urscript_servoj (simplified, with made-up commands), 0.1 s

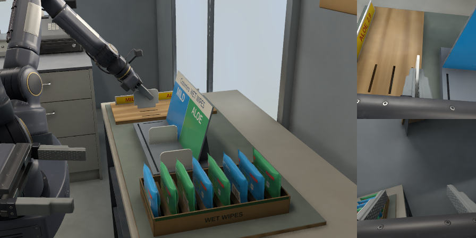R joints 66 -10 -42 138 82 90 38, 208 -457 300, 98 -19 -7, -20 -97 -14, 110. L joints 60 23 29 115 37 0 98, 485 420 109, 67 0 -74, 0 -100 0, 3. Torso joints 504. Base. Camera 234 -1009 611, 23 90 -38, 97 -25 -2
right: servoj([1.1454, -0.1763, -0.7290, 2.4139, 1.4235, 1.5629, 0.6635])
right: rq_move(0)
left: servoj([1.0422, 0.4047, 0.5103, 2.0004, 0.6489, 0.0076, 1.7160])
left: rq_move(248)
set_torso([0.504])
set_base([0.000, 0.000, 0.0000])

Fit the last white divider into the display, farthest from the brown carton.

left: servoj([1.0362, 0.3886, 0.5671, 2.0799, 0.6713, -0.0728, 1.7305])
left: rq_move(254)
set_base([0.000, 0.000, -0.0001])
